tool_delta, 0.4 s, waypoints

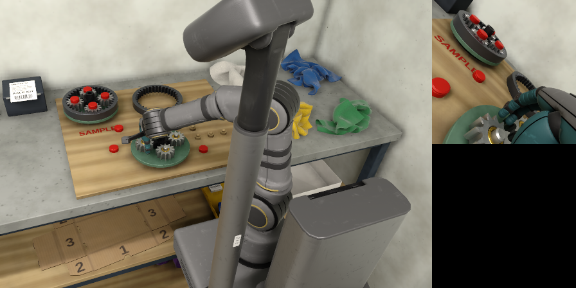R -133 755 911, -4 98 17, -25 -17 95, 59, tips 12 3 105, 20 75 105, 6 75 105. Base. Camera 814, 6 63 77, 100 -10 0

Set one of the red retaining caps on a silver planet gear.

R517543440504500502490t500507500i500492500m500495500 B500500500
